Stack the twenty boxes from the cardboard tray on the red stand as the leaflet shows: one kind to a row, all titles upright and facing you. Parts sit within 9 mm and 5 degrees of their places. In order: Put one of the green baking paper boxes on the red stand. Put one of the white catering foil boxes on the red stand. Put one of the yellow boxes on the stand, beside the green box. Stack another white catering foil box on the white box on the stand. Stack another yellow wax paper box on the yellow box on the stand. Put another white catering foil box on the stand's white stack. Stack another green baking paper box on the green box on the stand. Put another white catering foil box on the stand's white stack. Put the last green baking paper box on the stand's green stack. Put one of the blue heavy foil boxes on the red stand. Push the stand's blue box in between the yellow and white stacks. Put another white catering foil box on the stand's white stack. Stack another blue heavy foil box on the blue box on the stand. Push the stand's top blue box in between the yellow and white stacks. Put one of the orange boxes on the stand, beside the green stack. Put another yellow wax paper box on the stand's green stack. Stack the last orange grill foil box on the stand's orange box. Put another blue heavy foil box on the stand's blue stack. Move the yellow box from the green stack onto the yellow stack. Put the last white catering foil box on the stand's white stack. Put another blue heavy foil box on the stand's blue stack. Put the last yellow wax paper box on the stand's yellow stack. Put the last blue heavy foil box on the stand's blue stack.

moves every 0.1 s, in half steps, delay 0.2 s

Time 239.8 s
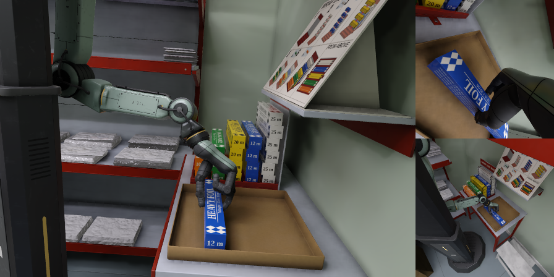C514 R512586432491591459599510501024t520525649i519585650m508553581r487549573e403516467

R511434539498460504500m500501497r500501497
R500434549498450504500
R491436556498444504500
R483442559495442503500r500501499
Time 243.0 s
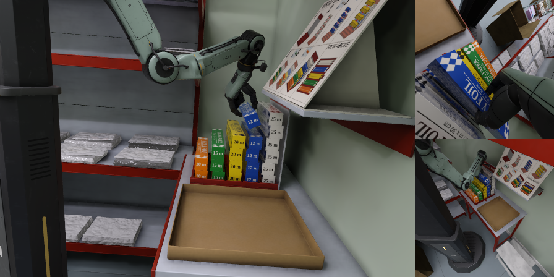C514 R543540538550577539416554501025t520526649i519586650m508554576r487551568e465503486

R500500500500500500500
R503502498502498506500
R507504495504498512500
R504516495503498510500
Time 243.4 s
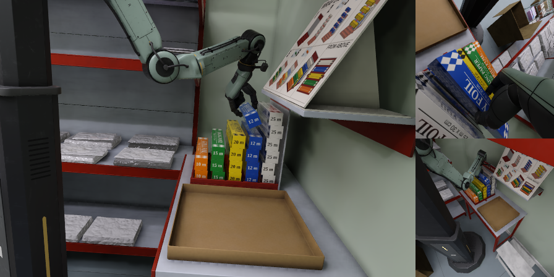C514 R543540537550577539416554501025t520526649i519586650m508554576r487551568e464503485

R500526497501500504500t500516496i503483496
R498524501
R498516501
R499508498
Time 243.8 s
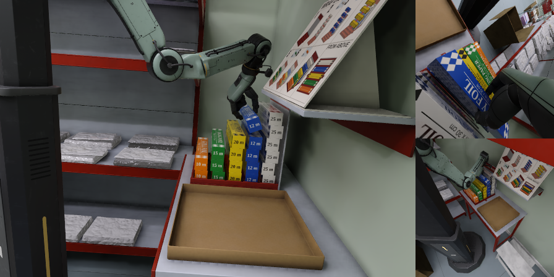C514 R543544537544580541412548501024t520526648i520586650m508554576r487551568e467502485

hold
hold
hold
R498502501t501512498i501488497
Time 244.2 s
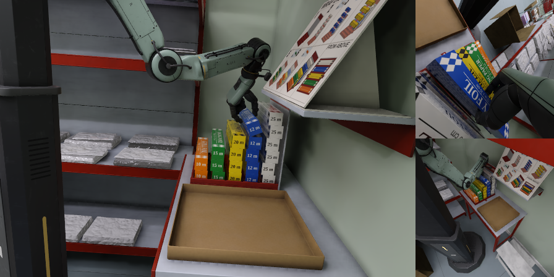C514 R543546537545580541412548501025t519526648i520585650m508554576r487551568e467502485

Rt500504499i500496499
R500502500t500500499i500501500
Rt500499500
R503500500i500501500
R506498501i500501500
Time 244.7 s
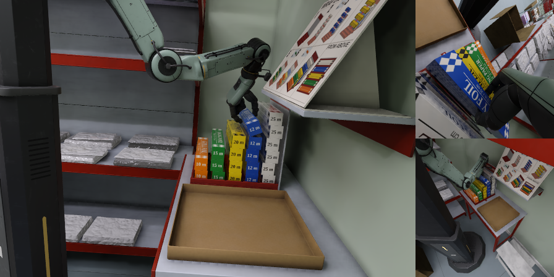C514 R543546537545580541412548501027t519524648i520586650m508554576r487551568e467502485

R508494501t500498500i500503500
R512486499t500495500i500507500m500499504r500499503
R509478499t500495500m500499508r500498507
R503474500t501497500i500503500m500498509r500497508
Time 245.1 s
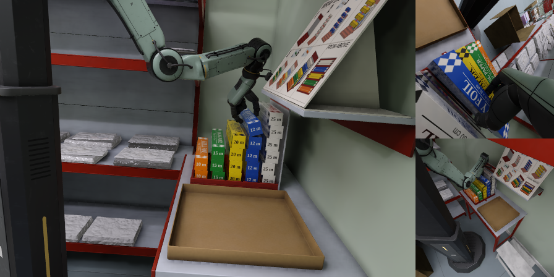C514 R544546537545580541412548501029t519522648i520588650m508554576r487551568e468501485

R497472502498504501500t501500500m500500507r500498508
R490474507498510501500m500500505
R478486521501524502500m500501504r500500503
R461498535503538500500
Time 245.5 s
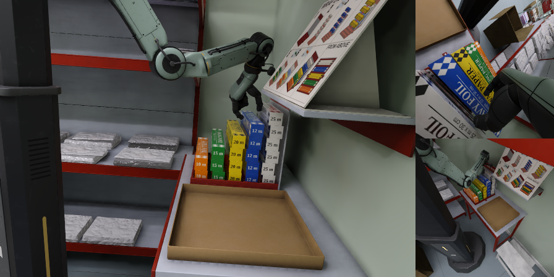C514 R545540537545580539412548503035t519518648i520593650m508552586r487548577e469500486

R450502543508546501500
R445500547514550502500r500500501
R449494542516550506500
R453486534520550510500
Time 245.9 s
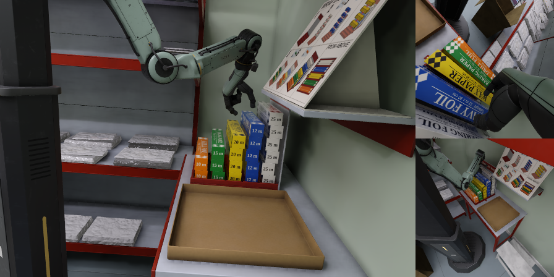C514 R537539544554579528417546531035t520519648i520593650m508553589r487548579e458506486

R457478523520548518500
R462472515517546524500
R467468506515544528500
R472464498512542531500
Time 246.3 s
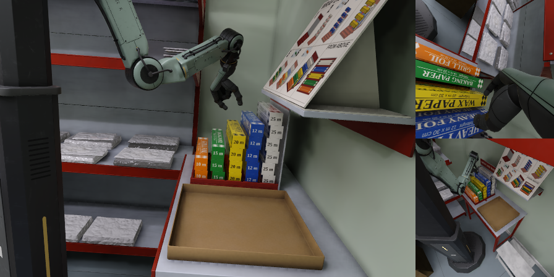C514 R527536550556581518430535562035t520519648i520593650m508553589r487548580e451509484

R477462489507542534500
R482458481504542537500
R485458476502540538500
R487458472500540537500
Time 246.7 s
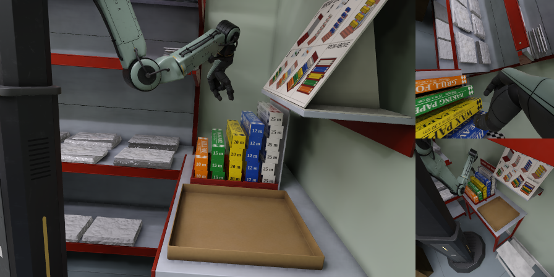C514 R520528550540591509449514585035t520519648i520593650m508553589r487548580e451510483

R488462467498542536500
R487468465499542533500
R486484470501536526500
R486498480503528518500
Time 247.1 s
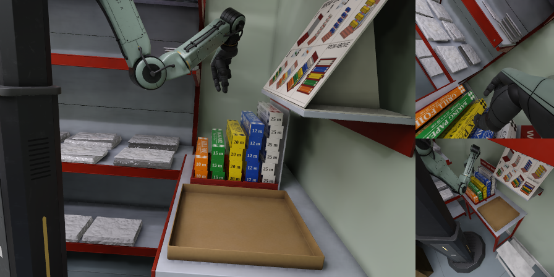C514 R515519542512599500480502598035t520519648i520593650m508553589r487548580e455508482

R491504491500516510500
hold
hold
hold
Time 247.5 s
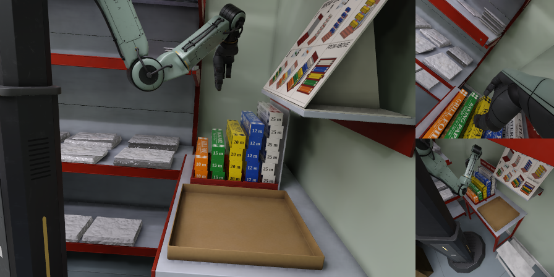C514 R513518538500600500498500600035t520519648i520593650m508553589r487548580e454509480

hold
hold
hold
hold
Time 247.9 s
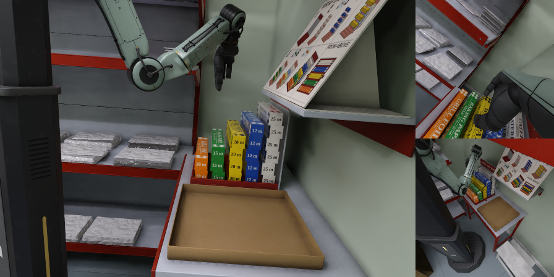C514 R513518538500600500498500600035t520519648i520593650m508553589r487548580e454509480

hold
hold
hold
hold
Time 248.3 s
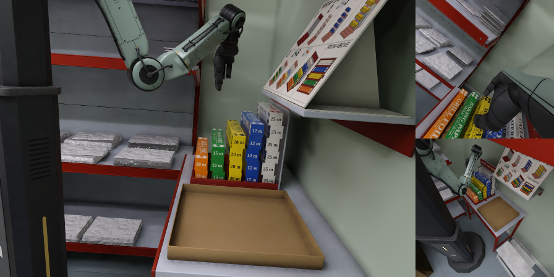C514 R513518538500600500498500600035t520519648i520593650m508553589r487548580e454509480

hold
hold
hold
hold
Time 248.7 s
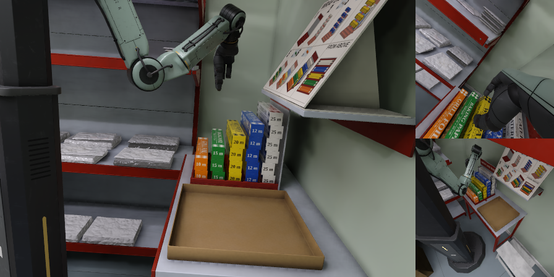C514 R513518538500600500498500600035t520519648i520593650m508553589r487548580e454509480

done
